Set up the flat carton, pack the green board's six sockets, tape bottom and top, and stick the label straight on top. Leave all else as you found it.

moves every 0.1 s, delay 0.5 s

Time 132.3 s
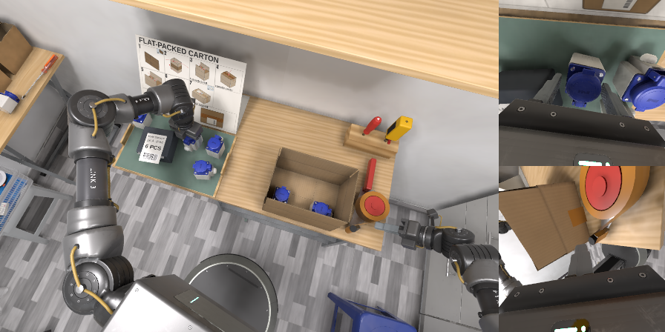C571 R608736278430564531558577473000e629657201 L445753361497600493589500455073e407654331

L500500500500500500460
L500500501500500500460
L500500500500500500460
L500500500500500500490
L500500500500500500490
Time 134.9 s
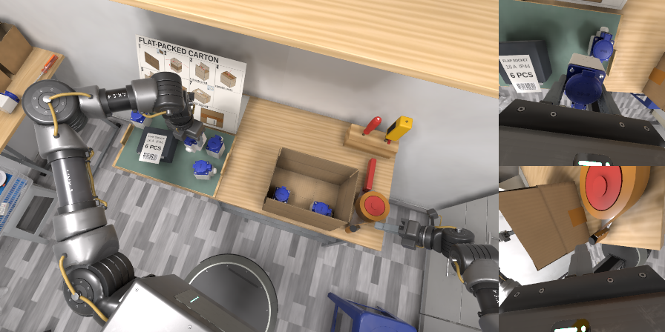C571 R607736278430564531558577473000e629657201 L456720343504600497591495459054e398634325

L539474466499498497500e529481498
L542477467498498498500e534481497
L544480469e539483497
L546483470498499499500e544485496
L548486472498499500500e547487495
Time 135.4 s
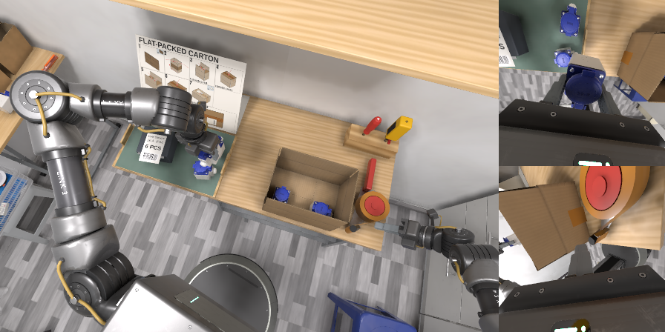C571 R607736278430564531559577473000e629657201 L475702323512599497592488463054e406623323

L549490476498499501500e552490492
L551494478498499502500e555492490
L553498481499498502500e557496487
L554502483499498503500e560499484
L553506487500499504500e560502480
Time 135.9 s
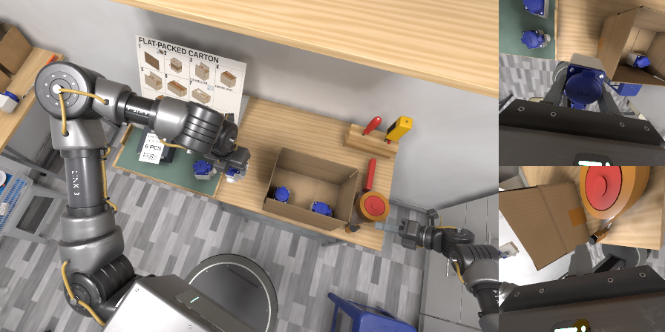C571 R608736278430564531558577473000e629657201 L496694309513599495593486465054e427614322

L553508490500499504500e562505475
L552512493501498505500e561509471
L551514495501498505500e561511466
L543513498501499505500
L531510500501499503500
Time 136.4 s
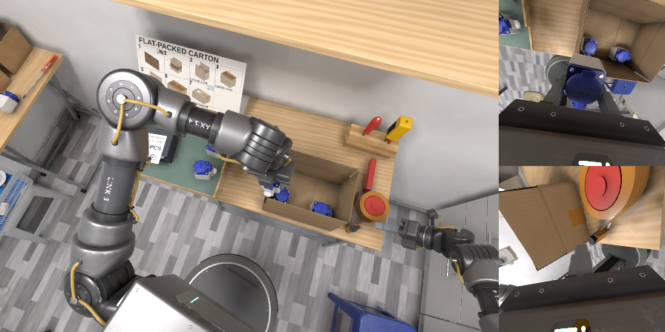C571 R608736278430564531559577473000e629657201 L524694300507599492594491468054e458613314

L517506501
L504502501501500500500
hold
L498499501
hold
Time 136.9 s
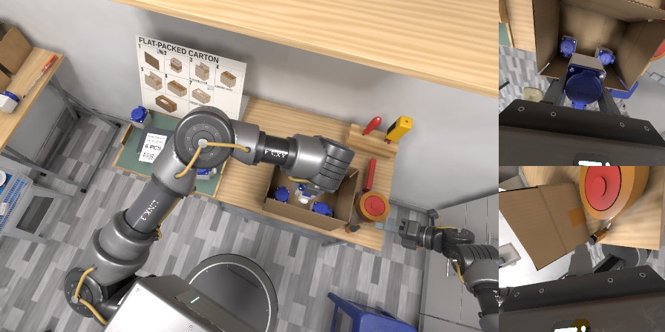C571 R608736278430564531558577473000e629657201 L547700298498600493595499470054e486618299

L501512500
L500535500
L499553501
L499558501
L500558499
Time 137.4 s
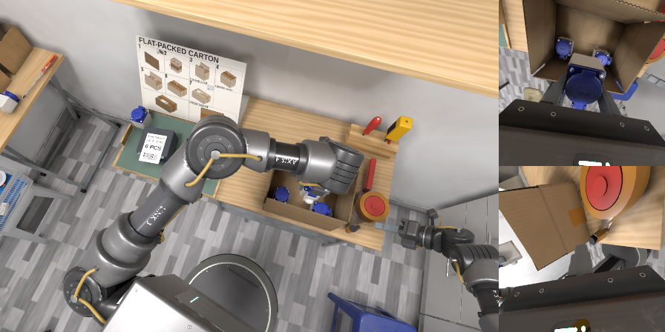C571 R608736278430564531558577473000e629657201 L549701298498600494595500470054e488619297

L499557498
L499557498
L499557498
L499549499
L499535499
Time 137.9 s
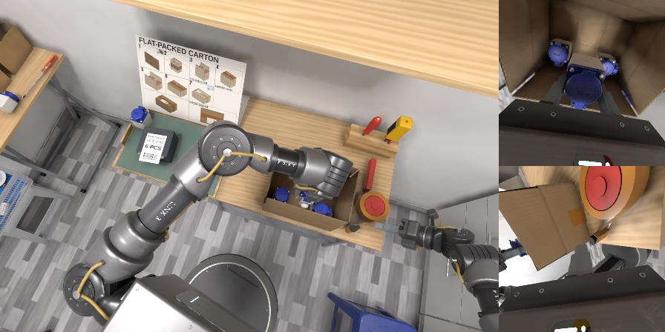C571 R608736279430564531558577473000e629657201 L549728298498600493595500470054e491635303

L500520500
L500513500
L500509500
L500506500
L500503500500500500510
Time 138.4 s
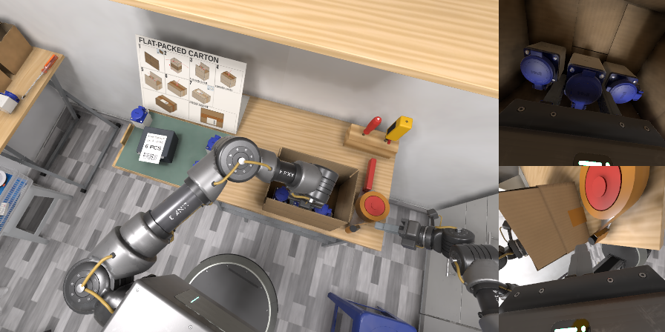C571 R608736279430564531558577473000e629657201 L548751298498600493596500470054e494653304

L499501500500500500509
hold
hold
hold
hold
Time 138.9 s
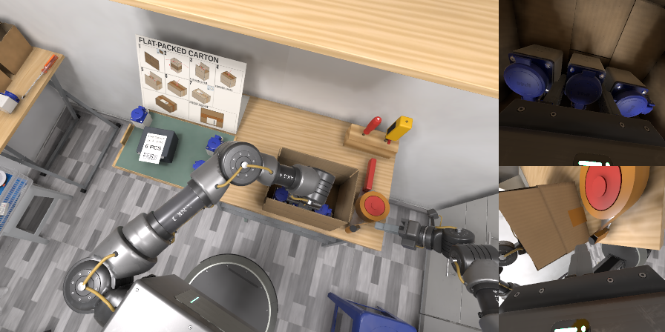C571 R608736278430564531558577473000e629657201 L549756298498600493595500470054e495657303

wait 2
L500476499e499480499
L500453500e495463501
L500442501e492456501
L499446500
L501446501
L500447501
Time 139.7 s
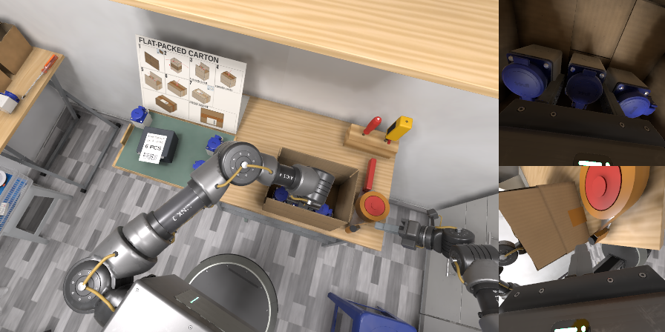C571 R608736278430564531558577473000e629657201 L548753298498600493595500470063e495654304

L500447502
L498450502
L488465508
L476483514
L463492522
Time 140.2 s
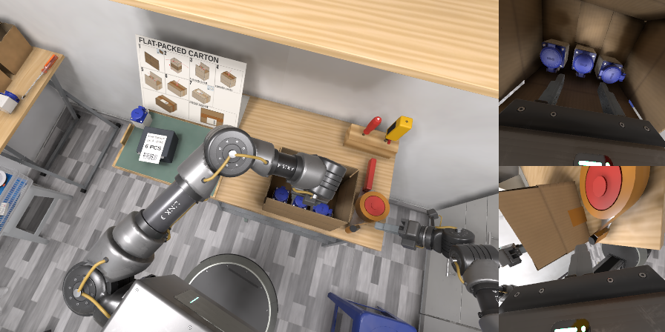C571 R608736278430564531558577473000e629657201 L549722298499600494595500470063e490634303

L454492528500499500503
L450493530
L449494530501500500500e452489523
L450497529503501500500e452489519
L451498530505500499500
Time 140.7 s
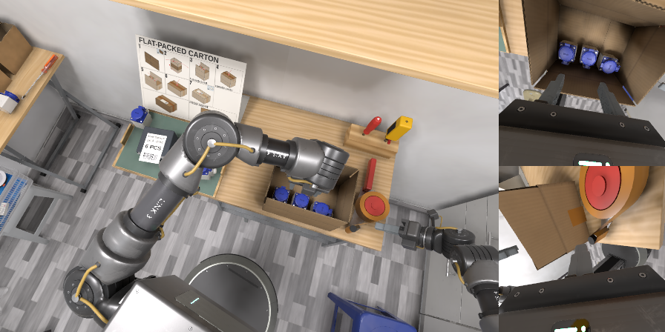C571 R608736278430564531558577473000e629657201 L540709303498600494595500470063e480623307

L451500531506500498500
L450502532506500498500
L449504531505500499503
L450505531505500499500e451501508
L450506531506500499500e451502505
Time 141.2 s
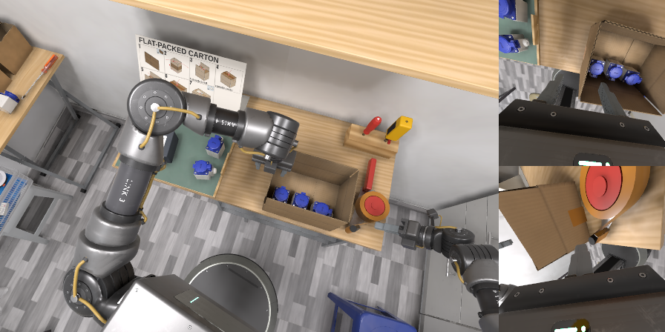C571 R608736278430564531558577473000e629657201 L514707319500600498596500471066e455618319

L452507530506500498500e451504503
L451509530506500498500
L451510531506500499500
L450511531506500499500
L451512530506501498503
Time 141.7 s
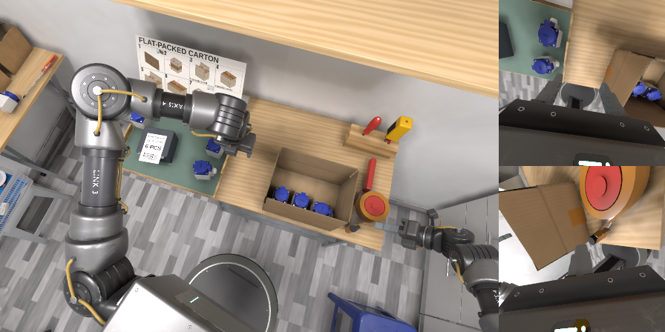C571 R608736278430564531558577473000e629657201 L488709335503600508596500470069e428619324

L452512529506501498500
L452513529505500499500e454524494
L452513530505499499500
L452515531506500498500e456529489
L452514531506500498500e458530487
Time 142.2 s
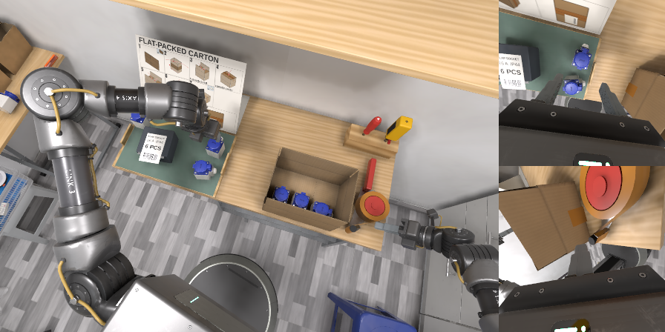C571 R608736278430564531558577473000e629657201 L460715352507598519595499469069e402625323

L451515530506500498500
L452514529506500498500e465527484
L453515529506500499500
L452515530506500499500
L452515530506500498500
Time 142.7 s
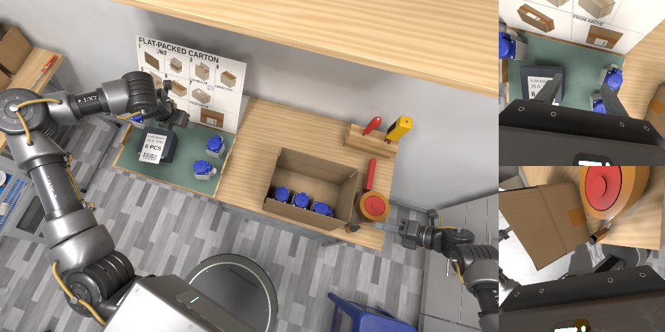C571 R608736278430564531558577473000e629657201 L435722367510596528595499469072e380639318

L452515530506500498500
L453514529506500498500
L461511524505500499500
L471508518504500499500
L485504510503500499500
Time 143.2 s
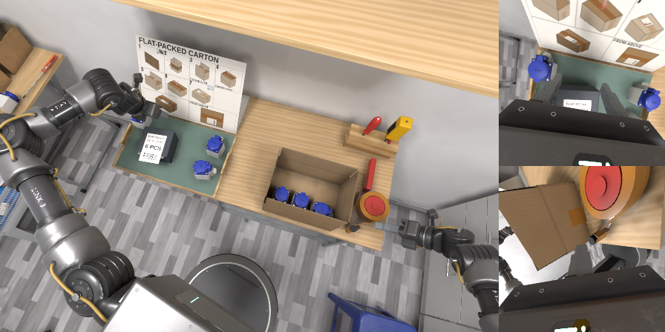C571 R608736278430564531558577473000e629657201 L410730382513592537595499469072e365651310

hold
hold
hold
hold
hold
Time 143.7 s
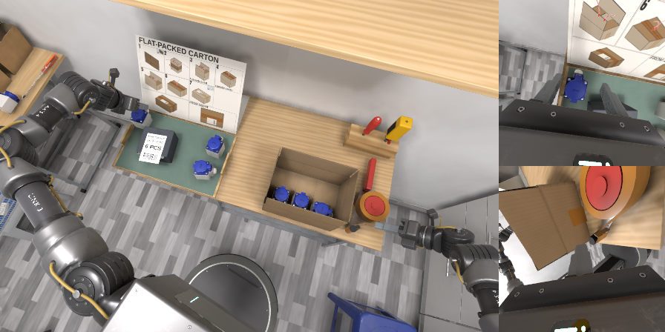C571 R607736278430564531558577473000e629657201 L394734391515589543595500469072e361655307

hold
L501500500
hold
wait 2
L501521502
L502541503500501500500
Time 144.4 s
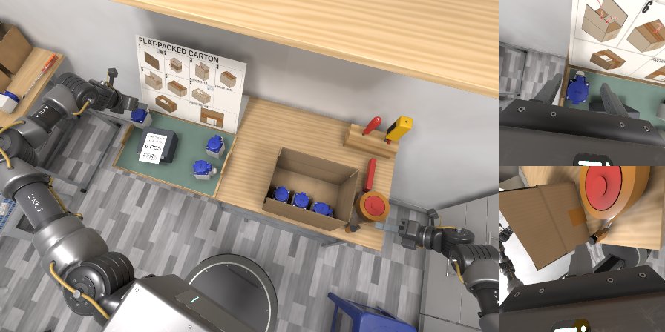C571 R607736278430564531558577473000e629657201 L395734391514589543595500469072e360655307

L501542502
L500530501
L500519500500500500500
L500513499
L500508499
hold
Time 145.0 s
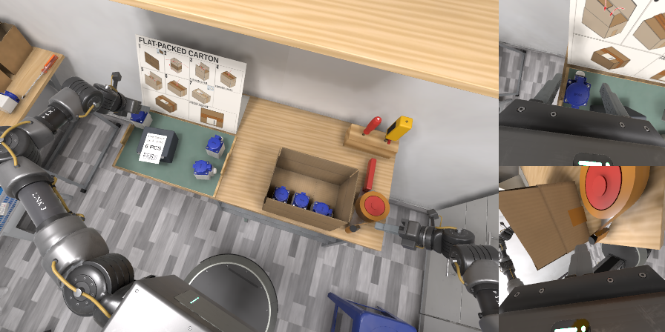C571 R608736278430564531558577473000e629657201 L395746392515589543595500468072e364659310

L500502500
hold
L500500499500500500460
L500499500500500500460
L500499500500500500460
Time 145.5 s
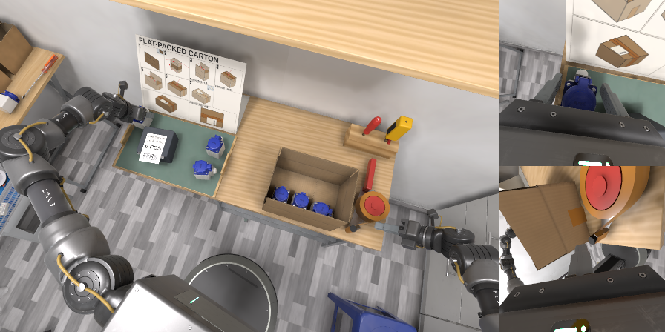C571 R608736278430564531558577473000e629657201 L395753392514589543595500468072e365661311

hold
L500500500500500500460
L500500500500500500490
L500500500500500500490
L500500500500500500490
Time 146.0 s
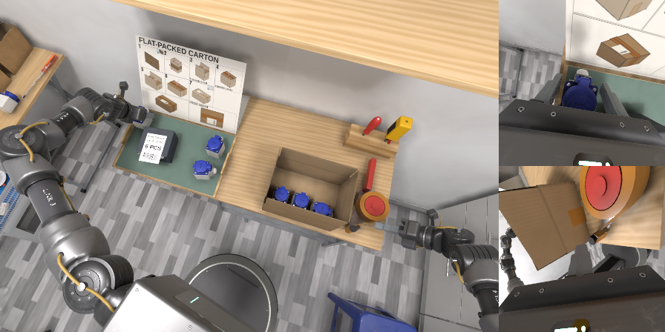C571 R608736278430564531558577473000e629657201 L395753392514589543595500468057e365661311

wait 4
L500486500
L500471500
L500458500
L500458499
L501472499
L500489500
hold
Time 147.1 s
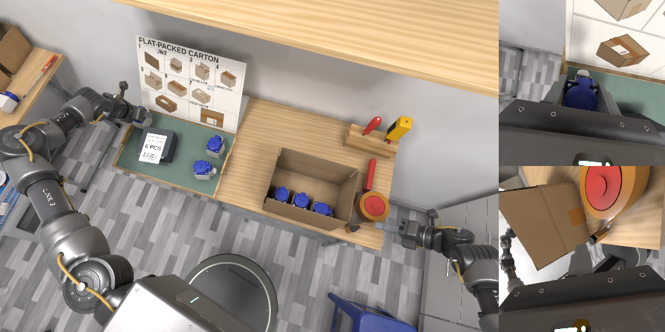C571 R607736279430564531558577473000e629657201 L395750392515589543595500468054e364659310

hold
hold
hold
Le502493501
Le503488501
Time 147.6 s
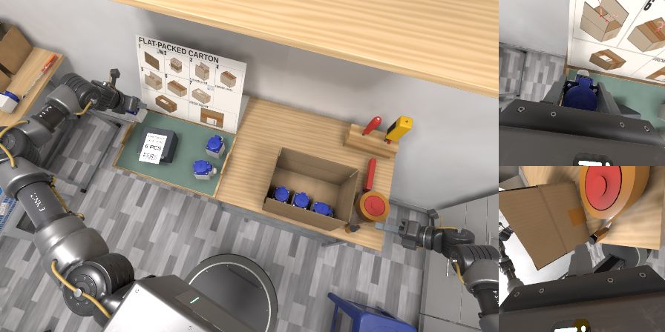C571 R608736278430564531558577473000e629657201 L395736392515589543595500468054e362656308

hold
Le503492502
Le505486503
hold
hold
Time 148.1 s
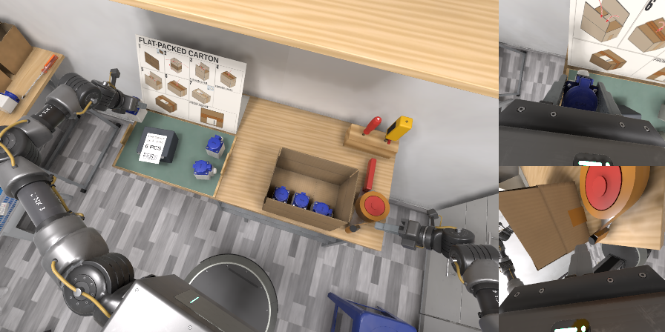C571 R608736278430564531558577473000e629657201 L395736392515589543595500468054e362654308

Le502495501
hold
hold
hold
L512493497e500503501
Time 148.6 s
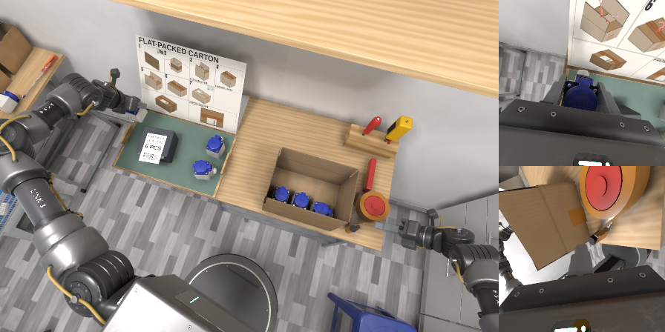C571 R607736278430564531558577473000e629657201 L395736392515589543595500468054e364650309

L526486495499501499500e502502502
L540480492498501499500e507501506
L549477491498502498500e511500509
L553476489498502498500e514499511
L553477487e518497513
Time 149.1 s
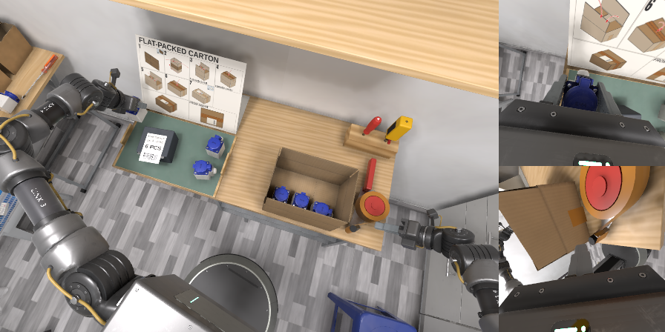C571 R607736278430564531558577473000e629657201 L397735392515589543595500468054e364649309

L552477486498501499500
L552477485497501499500
L552479483
L552480481498501500500
L552480480
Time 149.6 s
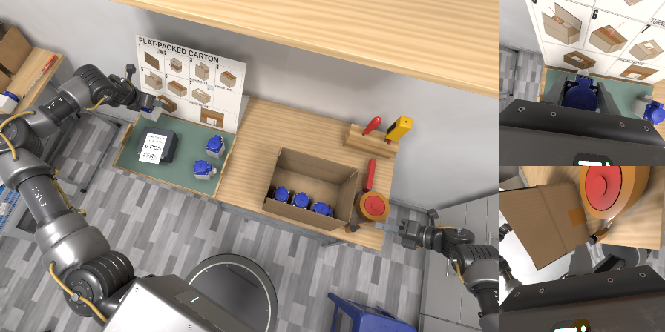C571 R608736278430564531558577473000e629657201 L418725388518590540594496466054e369649314

L551480479498501500500e534481512
L551482478e538478511
L552483477499500501500e541475509
L551483475499500501500
L550484475499500502500
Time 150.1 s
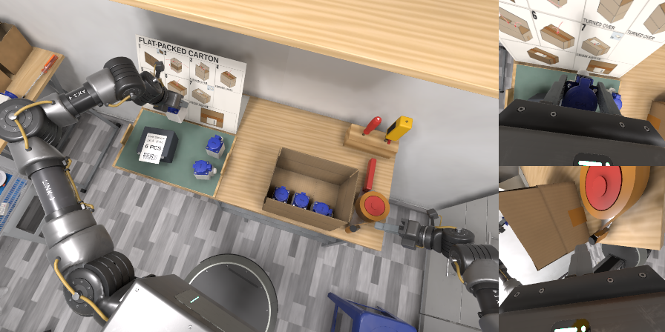C571 R608736278430564531558577473000e629657201 L445715379519591537593495465054e384642321

L549485474
L549487474500500502500
L550488472500500502500e553477497
L550489471500500502500e556472491
L550489470501500502500e556475488
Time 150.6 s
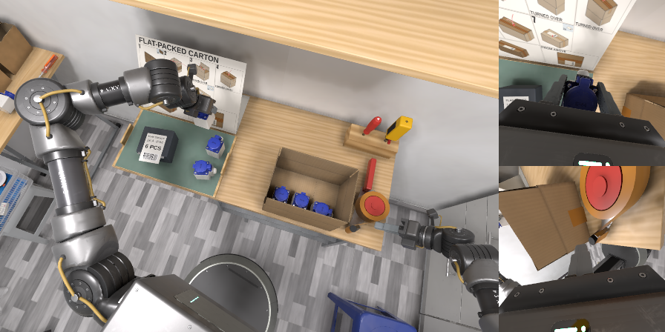C571 R608736278430564531558577473000e629657201 L474705367518592535593495465054e405631326

L548491469501499503500e556477483
L547493470502499503500e557481480
L546494470502499502500e557486478
L547496468503499502500e557486473
L547498468503498503500e559489468
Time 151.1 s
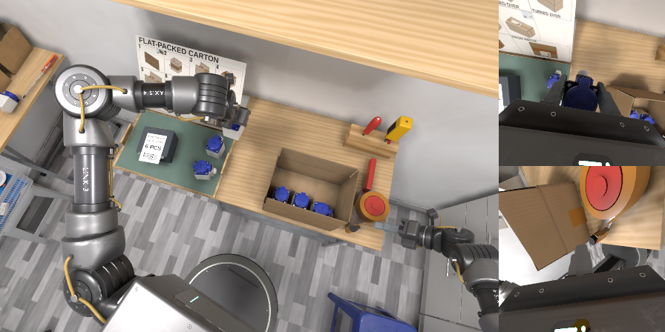C571 R607736279430564531559577473000e629657201 L497700354515592535594498465054e432620324

L547500467504498503500e559496466
L545502468505498502500e555502466
L538503474505499502500e547500465
L528503481504499502500e536500469
L514501490e519500482
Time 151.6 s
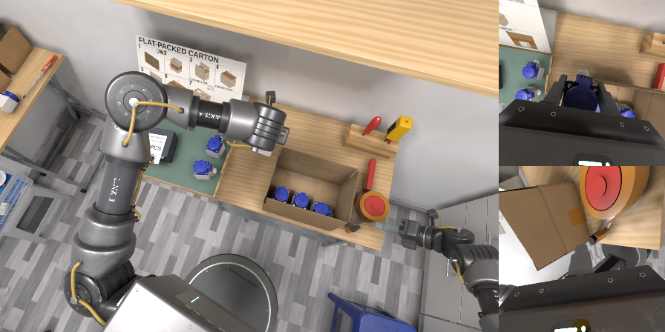C571 R607736279430564531559577473000e629657201 L522697339509592539594504467054e462612311

L504501496
hold
hold
L500499500
L501512500
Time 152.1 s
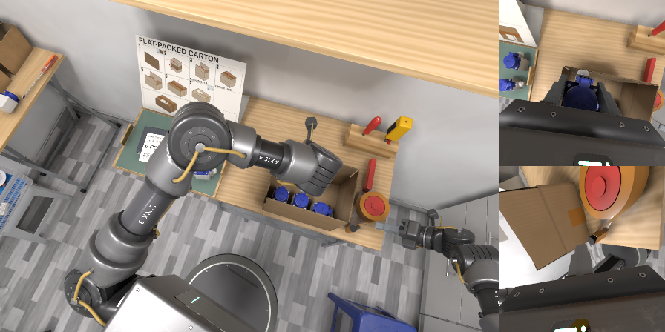C571 R608736278430564531558577473000e629657201 L542698325504589546595511471054e484612296

L500534500
L499553501
L499559502
L499559501
L498557500e509545513
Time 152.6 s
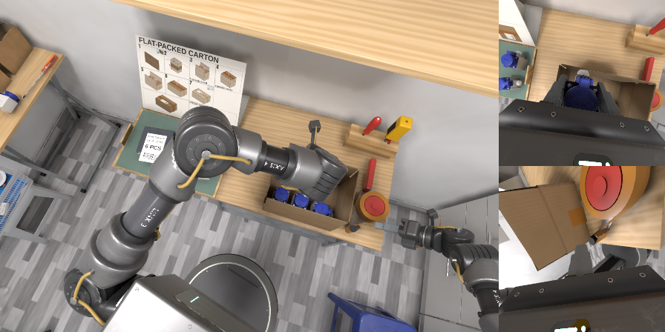C571 R608736278430564531558577473000e629657201 L542700326504589546595511470054e484613297

L498557500e506552515
L498558501e504555513
L497550502
L496534502
L496519501e497518505
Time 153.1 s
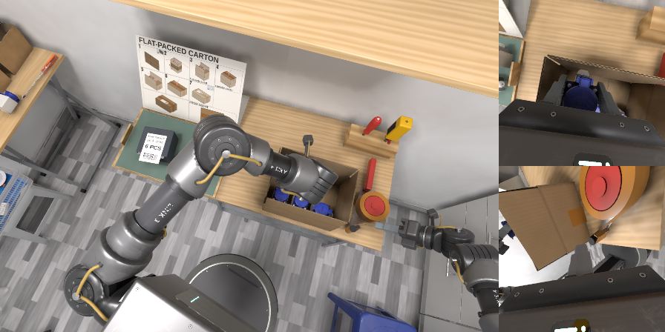C571 R608736278430564531558577473000e629657201 L542729326504589546595511471054e490633303

L495513501e496517506
L496510501e495512505
L498506501e497508503
L499502500500500500515e500504501
hold
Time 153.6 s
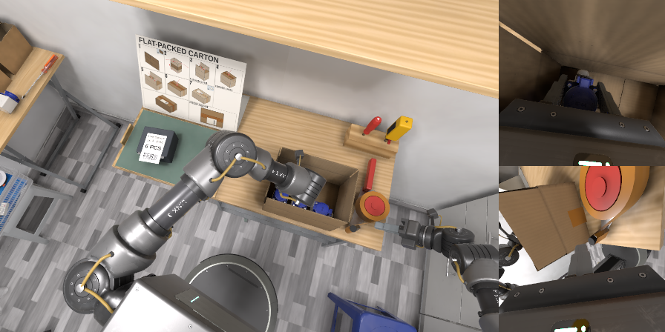C571 R608736279430564531558577473000e629657201 L541750327504589546595511470054e491653307

L500500499
hold
hold
hold
hold
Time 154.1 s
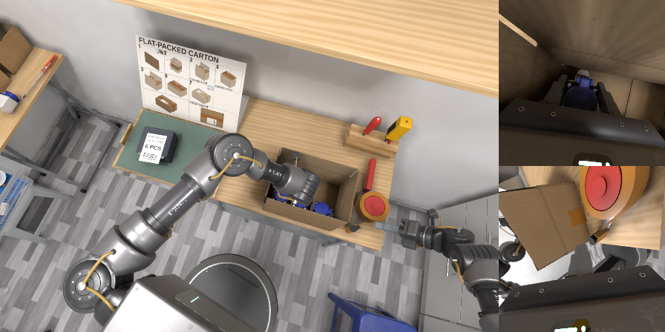C571 R608736278430564531558577473000e629657201 L540754327504589546595511470054e490657309

hold
hold
hold
L499499500
hold
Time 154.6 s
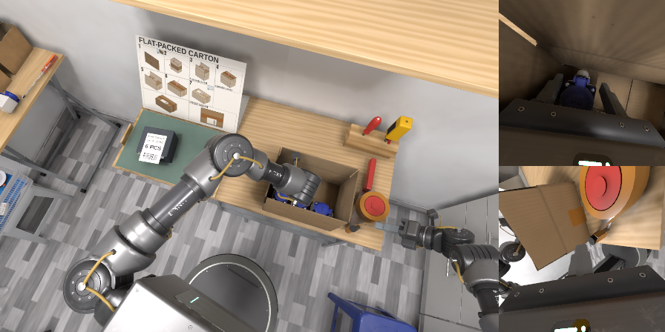C571 R608736278430564531558577473000e629657201 L540754327504589546595511470069e490657309

hold
L499500500
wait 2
L500477500
L501454500
L502442499
L503445497500499500500e496459495
L504446498e498452488
L504447498e497453486
L504447497e496452482
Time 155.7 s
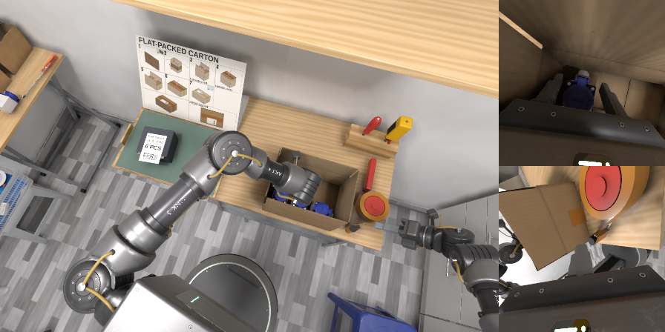C571 R608736279430564531558577473000e629657201 L540745328504589546595511471069e488650309

L502450498e493458485
L492464503498501500500e483470498
L480479509496503499500
L467489517495504498500
L458493522494504497500
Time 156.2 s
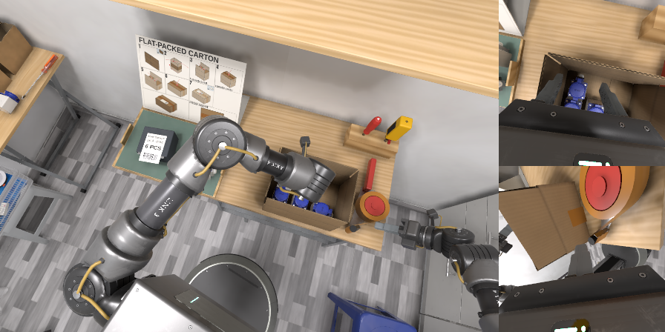C571 R608736278430564531558577473000e629657201 L542717326504589546595510471069e486627304

L455498522494504497500
L455504521495504497500
L456510521496504497500e446505524
L457515521497503497503e448508521
L457519521499502497500
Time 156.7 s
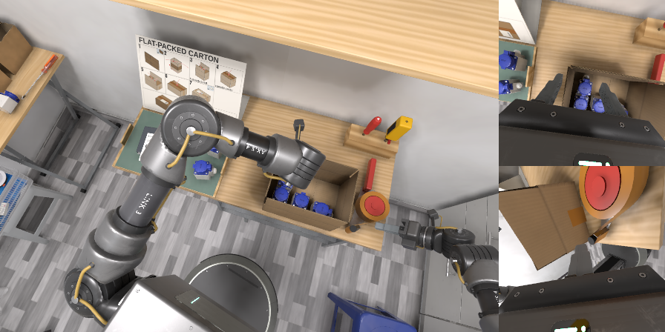C571 R608736278430564531558577473000e629657201 L530705332509591540594506466069e469616311

L458522521499501497500
L459525520500501498500
L460526520501501498500
L461527520502501499500e457529511
L461526520503500499500e459529508
